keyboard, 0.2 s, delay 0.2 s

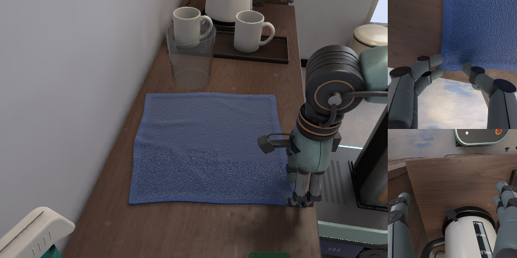R 301 417 1060, 0 100 0, -17 0 -99, 126, tips 0 -75 146, 12 74 147, -12 74 147. L 181 488 338, 0 100 -2, 0 2 100, 29, tips 0 24 145, 12 -22 147, -12 -22 147. Camera 1323, 0 71 71, 100 0 0

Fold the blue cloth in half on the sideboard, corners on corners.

L> d1 f5
